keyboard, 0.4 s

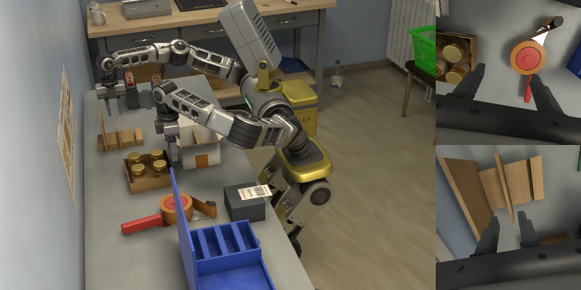R -460 940 1832, 0 100 0, 97 0 23, 30. L -196 885 1430, 0 100 0, 21 0 -98, 72. Base. Camera 1096, -3 52 85, 100 6 0

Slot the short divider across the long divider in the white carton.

R> f21
